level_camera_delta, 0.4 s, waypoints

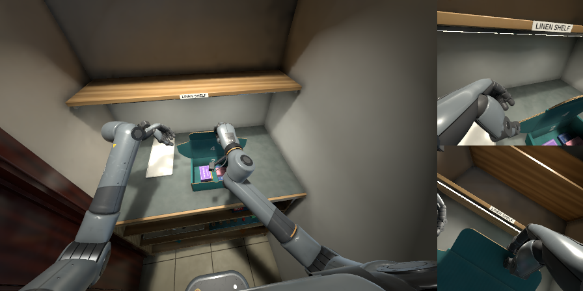R -6 402 489, -27 58 77, -8 -81 58, 0, tips 17 39 122, 24 55 125, 6 53 124, -13 52 122. L -218 451 497, 61 79 8, 15 -1 -99, 33, tips 17 -22 123, 26 -72 124, 6 -72 124, -15 -72 121. Base. Camera 1525, 0 70 71, 100 0 0

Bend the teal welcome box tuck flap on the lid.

R503527492515501502500t504527486i498481492m500491496r500494498 L500501502500500500501t500499500i500500500m500500500r500500500 B500500500
